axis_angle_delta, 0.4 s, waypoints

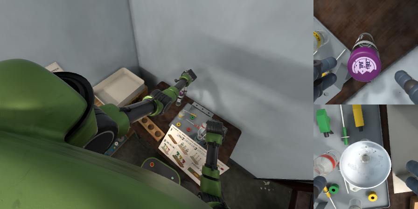R 497 -143 229, 0 0 -100, -97 25 0, 104, tips 0 -61 145, 12 60 147, -12 60 146. L 761 159 244, 0 -2 -100, 86 51 -1, 76, tips 0 47 146, 12 -45 146, -12 -45 146. Base. Camera 94 34 1043, 45 26 -86, 50 -87 0

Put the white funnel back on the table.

right position: 0.0 0.1 -4.4; rotation: -0.01 0.13 -0.99 0.5; gripper: 10.4; thumb: 0.0 0.0 0.0; index: 0.0 0.0 0.0; middle: 0.0 0.0 0.0
left position: 0.0 0.0 0.0; gripper: 7.5; thumb: 0.0 0.0 -0.1; index: 0.0 0.0 0.0; middle: 0.0 0.0 0.0
